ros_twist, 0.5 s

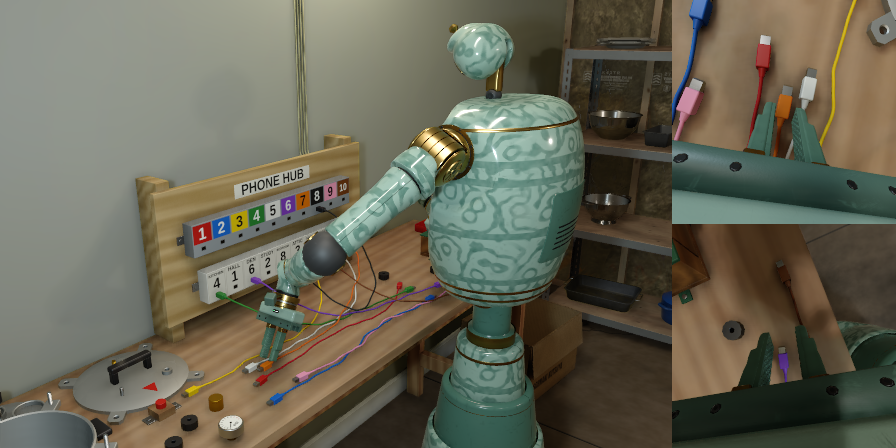R 265 -246 119, -9 -45 -89, -99 16 1, 26. L 361 456 32, -4 51 -86, 100 7 -1, 20. Base. Camera -653 1362 818, 62 -72 -32, -76 -65 -2

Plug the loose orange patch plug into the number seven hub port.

right_twist: {linear: {x: 0.000, y: 0.000, z: 0.000}, angular: {x: 0.00, y: 0.00, z: 0.00}}
right_gripper: {position: 0.026}
left_twist: {linear: {x: -0.002, y: 0.019, z: -0.025}, angular: {x: 0.00, y: 0.00, z: 0.00}}
left_gripper: {position: 0.020}
cmd_vel: {linear: {x: 0.000, y: 0.000}, angular: {z: 0.000}}
